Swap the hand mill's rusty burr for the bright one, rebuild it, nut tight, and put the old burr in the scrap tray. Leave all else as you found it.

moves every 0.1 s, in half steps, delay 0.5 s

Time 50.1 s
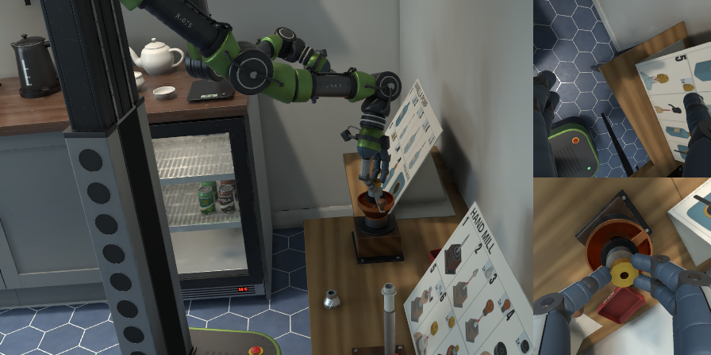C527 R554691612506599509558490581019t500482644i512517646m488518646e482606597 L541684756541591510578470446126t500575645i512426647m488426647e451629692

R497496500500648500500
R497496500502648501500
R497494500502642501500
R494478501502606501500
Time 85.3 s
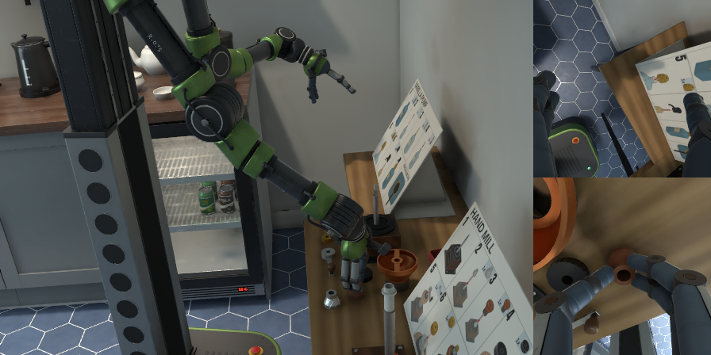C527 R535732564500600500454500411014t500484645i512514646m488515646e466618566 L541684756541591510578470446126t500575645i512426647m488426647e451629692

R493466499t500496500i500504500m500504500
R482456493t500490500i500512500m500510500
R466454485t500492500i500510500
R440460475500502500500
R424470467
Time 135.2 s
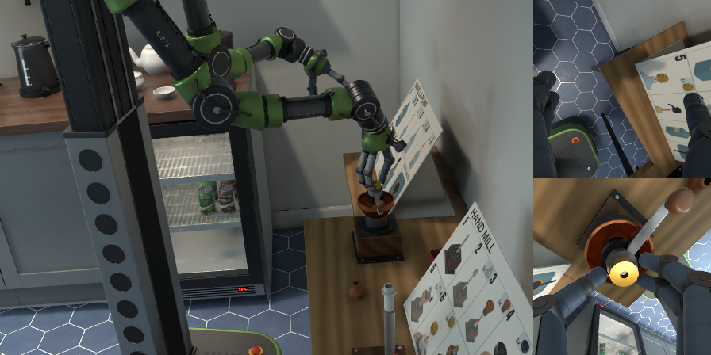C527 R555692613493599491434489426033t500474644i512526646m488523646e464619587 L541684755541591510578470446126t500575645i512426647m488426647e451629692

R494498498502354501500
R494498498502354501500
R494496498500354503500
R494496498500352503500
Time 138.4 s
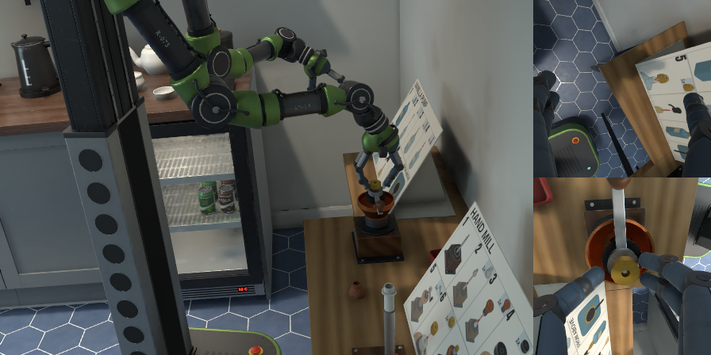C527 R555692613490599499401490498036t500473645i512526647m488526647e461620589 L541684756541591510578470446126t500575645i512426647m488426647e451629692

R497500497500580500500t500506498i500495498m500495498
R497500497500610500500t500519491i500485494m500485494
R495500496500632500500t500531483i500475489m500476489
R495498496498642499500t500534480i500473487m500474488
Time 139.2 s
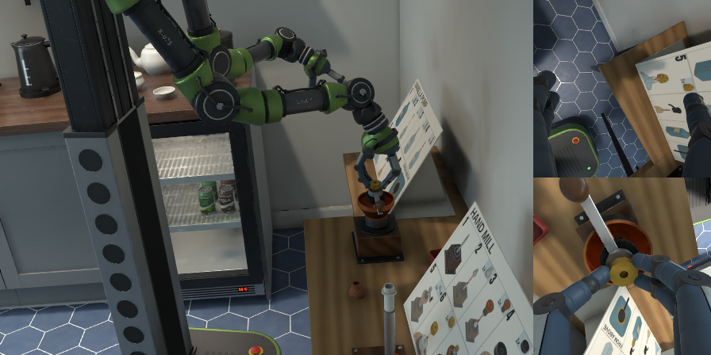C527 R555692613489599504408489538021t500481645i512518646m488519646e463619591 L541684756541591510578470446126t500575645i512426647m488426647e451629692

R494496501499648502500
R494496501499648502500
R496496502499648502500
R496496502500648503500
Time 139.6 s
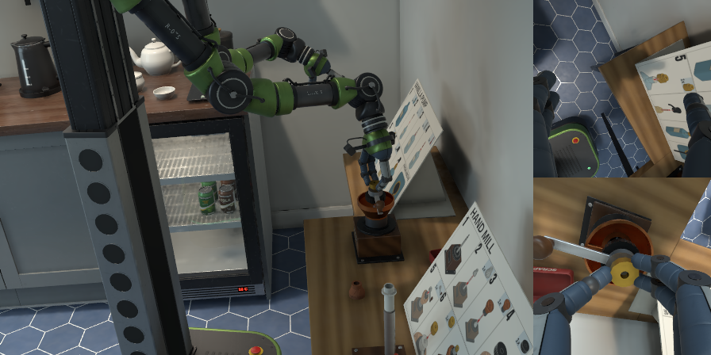C527 R554693612497599511471488595018t500482644i512518646m488518646e470615595 L541684755541591510578470446126t500575645i512426647m488426647e451629692

R496496502500648503500
R497496503502648501500
R499496502502648501500
R499496502502648501500
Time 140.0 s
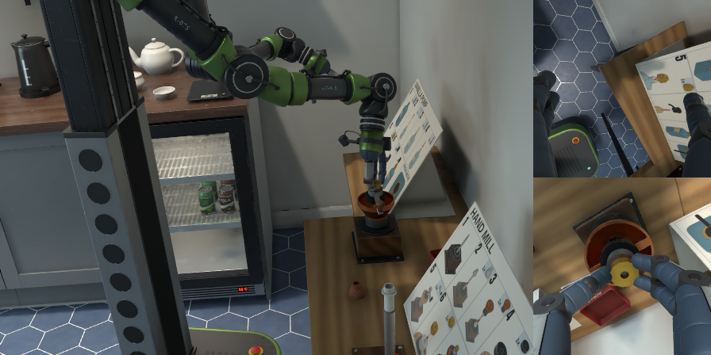C527 R554693612506599509548489587018t500482644i512518646m488518646e480608597 L541684756541591510578470446126t500575645i512426647m488426647e451629692

R500496503503648500500
R502496501503648500500
R502496501503648500500
R502496501503650500500
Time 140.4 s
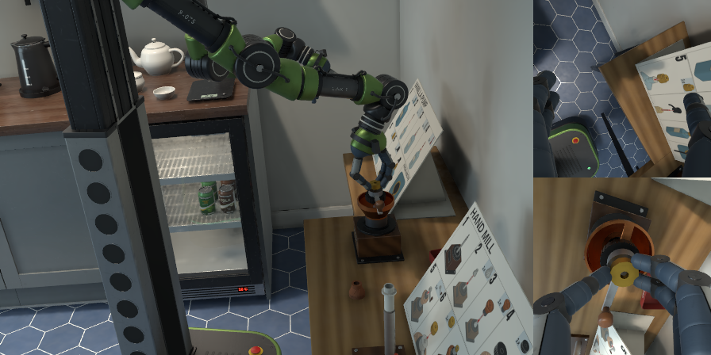C527 R553693613511599503593489535018t500482644i512517646m488518646e487602596 L541684756541591510578470446126t500575645i512426647m488426647e451629692

R503496500504650498500
R503496500504650498500
R503496497504648498500
R503496497503648497500
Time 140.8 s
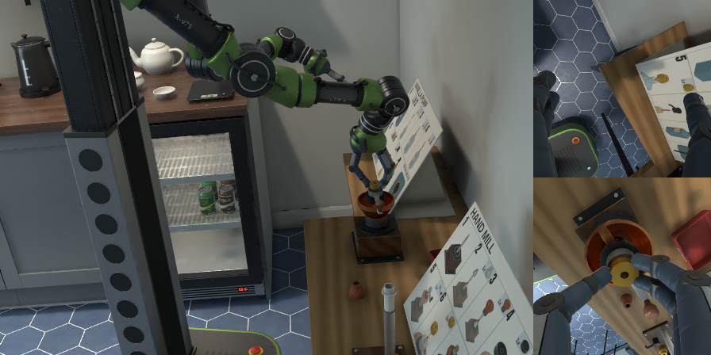C527 R554693613509599493585488449018t500482644i512517646m488518646e484605592 L541684756541591510578470446126t500575645i512426647m488426647e451629692

R501496496503648497500
R501496496503648497500
R501498496503648497500
R501496496501640496500
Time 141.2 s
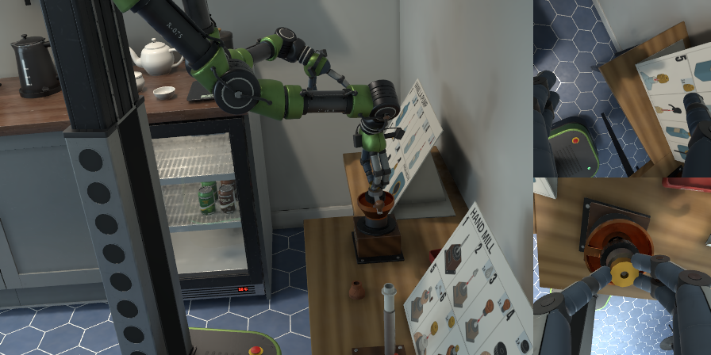C527 R554693614502599488522488403018t500482644i512517646m488518646e475613588 L541684756541591510579470446126t500575645i512426647m488426647e451629692

R500496497501604496500
hold
hold
hold
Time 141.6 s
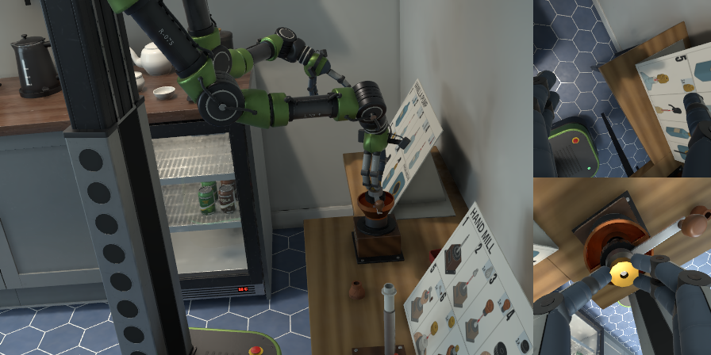C527 R554693613493599490445488417018t500482644i512517646m488518646e466618587 L541684756541591510579470446126t500575645i512426647m488426647e451629692

hold
hold
R498496499500498500500t500525488i500479491m500479491
R497496497500494500500t500509497i500493498m500493498
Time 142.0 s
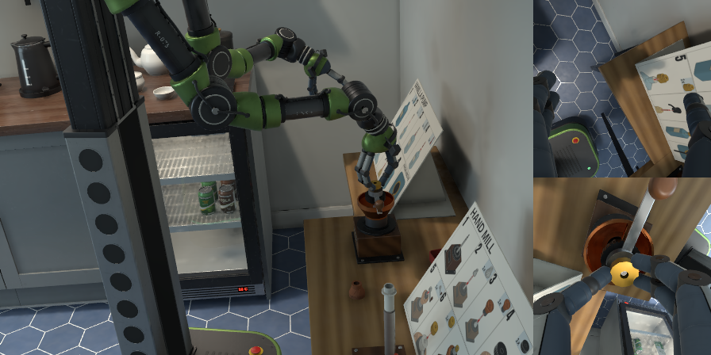C527 R555693613490599495411489455018t500482644i512517646m488518646e461620587 L541684755541591510578470446126t500575645i512426647m488426647e451629692

R498496499500490500500t500499500i500501500m500501500
R498496499500484500500t500498500i500502500m500502500
R498498499501470498500t500497500i500503500m500503500
R497498500501450498500t500497500i500503500m500504500
R496498499500418500500t500494501i500505500m500506500
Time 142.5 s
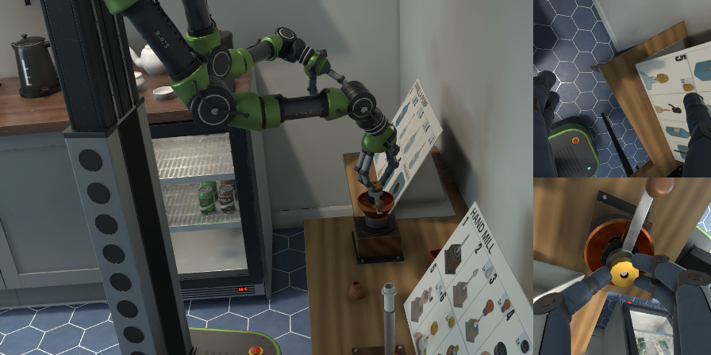C527 R555693613490599496410489458018t500482644i512517646m488518646e461620588 L541684755541591510578470446126t500575645i512426647m488426647e451629692

R494498501500388500500t500496501m500504500
R494498501500368500500
R496500502503358500500t500499500
R497498500503354500500
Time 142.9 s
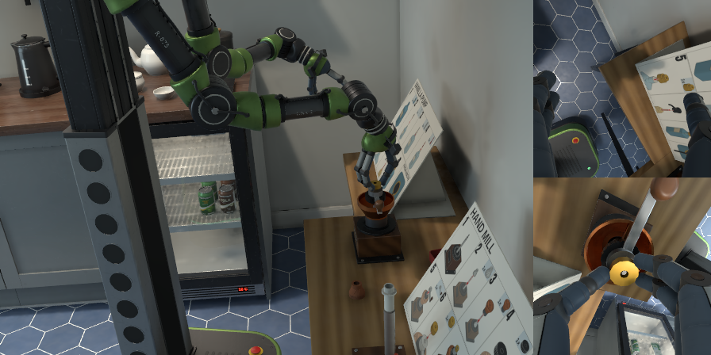C527 R555692613490599495412489453024t500479645i512520647m488520647e462620587 L541684756541591510578470446126t500575645i512426647m488426647e451629692

R497498500503352500500
R496496499503352500500
R496496499503354500500
R493496499502354501500
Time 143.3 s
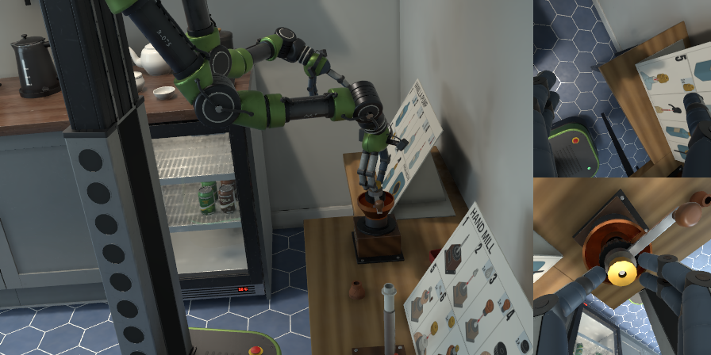C527 R554693613494599490449488415034t500474645i512525647m488525647e465619587 L541684756541591510578470446126t500575645i512426647m488426647e451629692

R493496499502354501500
R494496498500352503500
R494498498500352503500
R495498496500352503500
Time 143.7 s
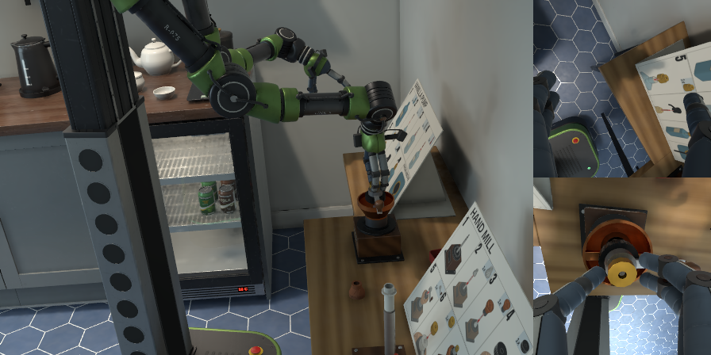C527 R554693613503599489526488404035t500474645i512526647m488526647e474613587 L541684756541591510578470446126t500575645i512426647m488426647e451629692

R494498495500354503500
R495496496499354502500
R495496496499354502500
R497496497499352502500
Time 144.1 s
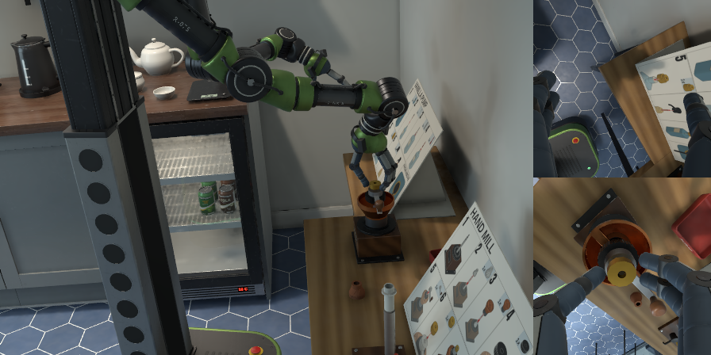C527 R554693613510599495587488452035t500474645i512526647m488526647e483606591 L541684756541591510578470446126t500575645i512426647m488426647e451629692

R498498496499352502500
R498498496499352502500
R498498496498354499500
R498498496498354499500
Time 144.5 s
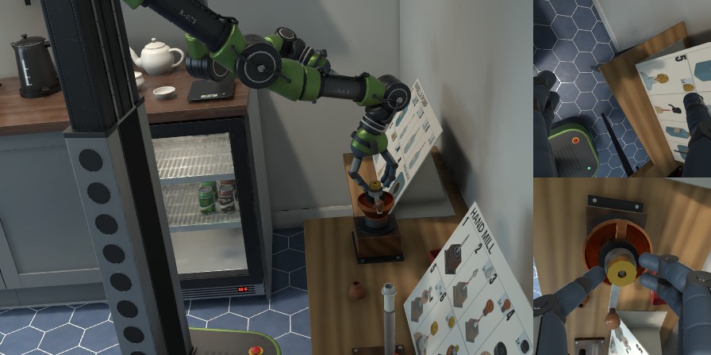C527 R554693613511599502597489520035t500474645i512526647m488526647e487602595 L541684756541591510578470446126t500575645i512426647m488426647e451629692

R498498496498354499500
R500496497498352499500
R500498497498352499500
R498498499498352499500
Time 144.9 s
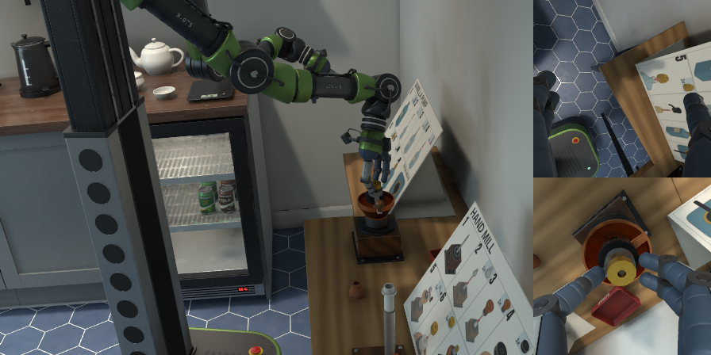C527 R554693613505599510544489589035t500474645i512526647m488526647e482606597 L541684756541591510578470446126t500575645i512426647m488426647e451629692

R498498499500354497500
R500498500500354497500
R501498498500362497500
R501498498499398494500
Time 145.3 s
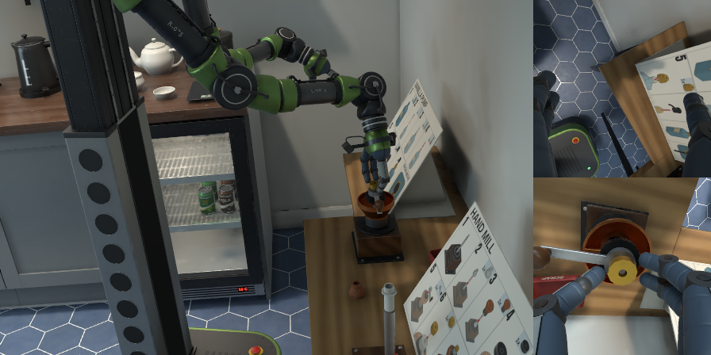C527 R554693613496599511467488594035t500474645i512526647m488526647e472614595 L541684756541591510578470446126t500575645i512426647m488426647e451629692

hold
hold
hold
R498498499500498500500
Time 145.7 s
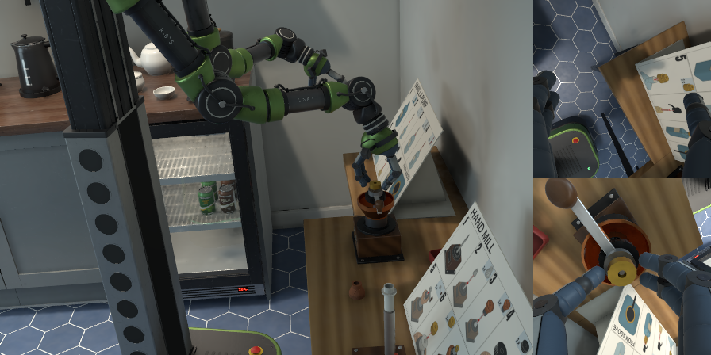C527 R554693613489599506414488550035t500474645i512526647m488526647e463619591 L541684756541591510578470446126t500575645i512426647m488426647e451629692

hold
hold
R497498497500502500500t500504500i500496500m500496500
R497498497500506500500i500495500m500495500
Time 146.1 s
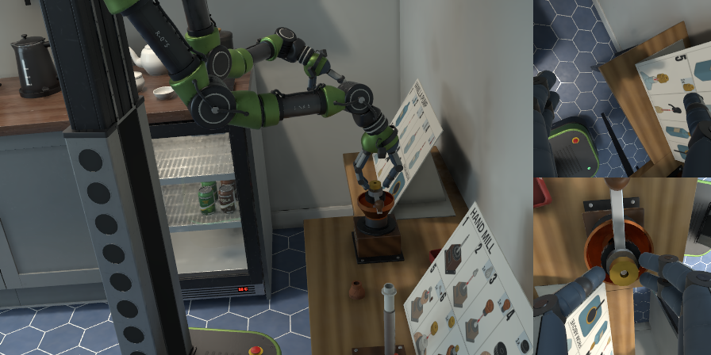C527 R555692613490599500401490499035t500474645i512526647m488526647e461620589 L541684756541591510578470446126t500575645i512426647m488426647e451629692

R497498497500510500500t500504500i500495500m500495500
R497498497500516500500t500504500i500495500m500495500
R497498497500530500500t500504500i500495500m500495500
R497498497500550500500t500504500i500495500m500498500
R497498497500582500500t500505498i500495498m500495498
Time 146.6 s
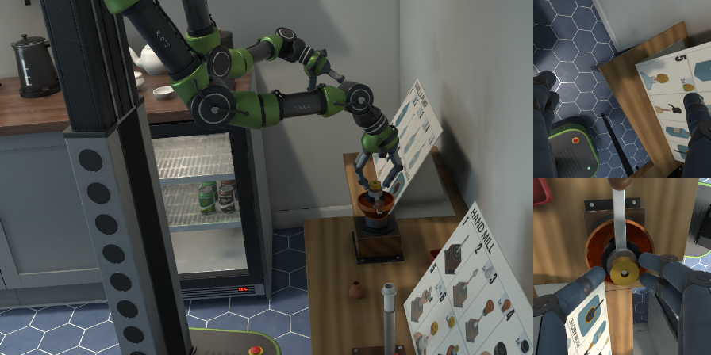C527 R555692613490599500401490498034t500474645i512525647m488525647e461620589 L541684756541591510578470446126t500575645i512426647m488426647e451629692

R497500497500612500500t500519492i500486494m500484494
R497500495500632500500t500525488i500481492m500480492
R497498495498642499500t500528486i500479491m500479491
R495498496498646499500t500530484i500477490m500476490
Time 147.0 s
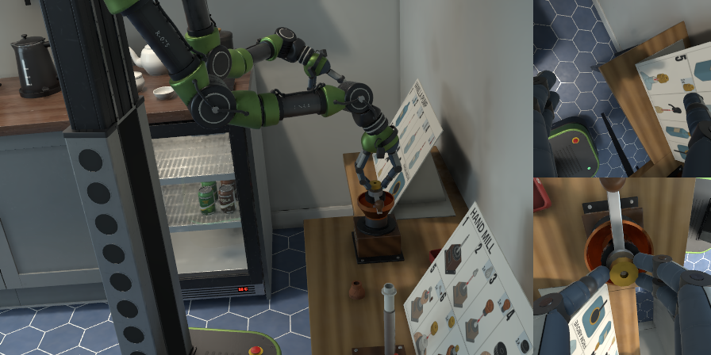C527 R555692613490599500401490504024t500479645i512520647m488520647e461620589 L541684756541591510578470446126t500575645i512426647m488426647e451629692

R495496496498648499500t500532482i500474488m500474488
R494496498498648499500
R494496498499648502500
R496496499499648502500
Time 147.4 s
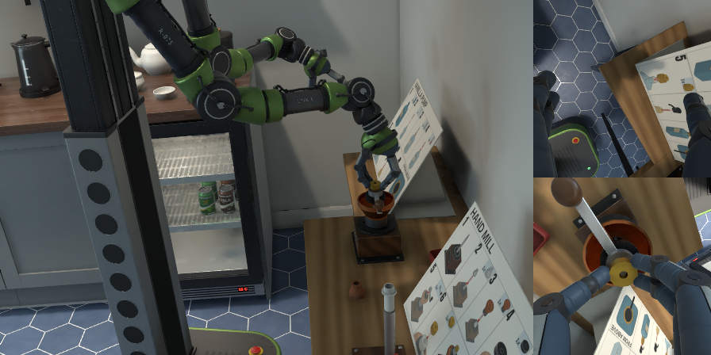C527 R554693613490599506417488555019t500481645i512517646m488518646e464618592 L541684755541591510578470446126t500575645i512426647m488426647e451629692

R496496499499648502500
R494496501499648502500
R496496502500648503500
R497496500500648503500
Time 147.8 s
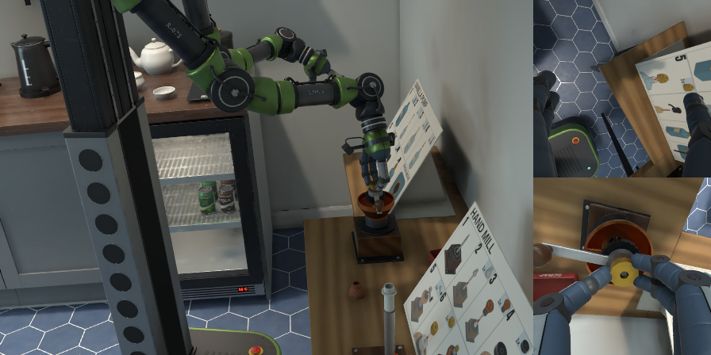C527 R554693612498599511481489597018t500482644i512517646m488518646e472613595 L541684755541591510578470446126t500575645i512426647m488426647e451629692

R497496500502648501500
R499496502502648501500
R499496502502648501500
R499496502502648501500
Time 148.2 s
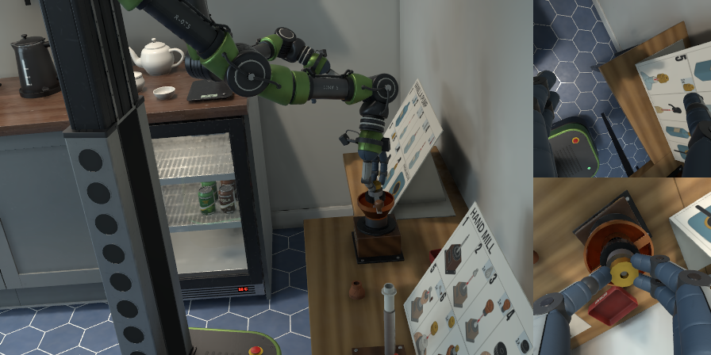C527 R554693612507599509557489581018t500482644i512517646m488518646e482606597 L541684756541591510578470446126t500575645i512426647m488426647e451629692

R502496501503648500500
R502496501503648500500
R502496501504650498500
R501496498504650498500
